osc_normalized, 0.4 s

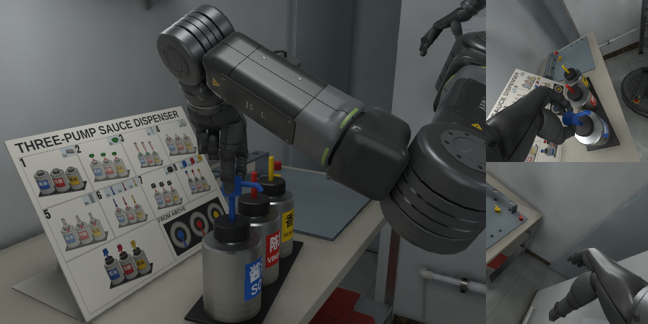R 628 -316 370, 0 0 -100, 83 56 0, 96, tips 15 -12 123, 21 106 124, 4 106 125, -13 107 122, -28 104 102. L 109 578 215, -2 -2 -100, -86 50 0, 22, tips 15 -27 124, 24 -64 125, 6 -64 125, -10 -42 56, -22 -42 51. Base. Camera -482 796 421, 89 -36 -27, -37 -93 0

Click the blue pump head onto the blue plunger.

[0.000, 0.000, 0.000, 0.000, 0.000, 0.000, -1.00, 0.000, 0.000, 0.000, 0.000, 0.000, 0.000, 0.000, 0.000, 0.000, 0.000, 0.000, 0.000, 0.000, 0.000, 0.000, 0.004, -0.002, -0.045, 0.000, 0.000, 0.000, 0.94, 0.019, -0.114, -0.088, -0.010, 0.070, -0.038, -0.007, 0.064, -0.038, -0.006, -0.006, -0.008, 0.000, 0.000, 0.000, 0.000, 0.000, 0.000]
